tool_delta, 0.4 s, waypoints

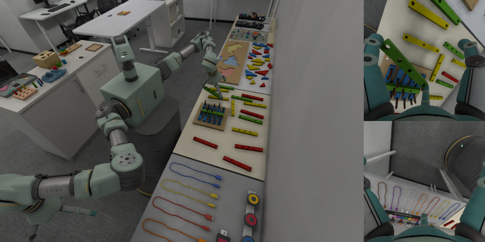R -445 641 141, 0 100 0, 49 0 87, 142, tips 0 -108 127, 96 55 129, -96 55 129. L 193 718 908, 27 94 23, 71 -35 60, 142, tips 0 80 146, 81 -41 141, -80 -40 142. Base. Camera 838, -4 75 66, 100 5 0

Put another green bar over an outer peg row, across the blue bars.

R500500500t500499499i500500500m500500500 L479497495500487537500t500501500i485503506m515503506 B500500500
